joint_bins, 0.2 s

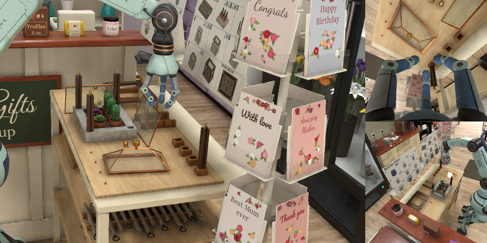R joints 21 23 81 2 68 -26, 501 -195 1066, 0 -2 -100, 100 8 0, 34, tips 0 -25 146, 22 13 146, -22 12 147. Torso joints 266. Base. Camera 3 -1603 1617, 35 86 -38, 93 -35 7

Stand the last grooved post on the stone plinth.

136 154 84 131 147 126 61 128 128 128 128 128 128 128 128 128 128 128 128 128
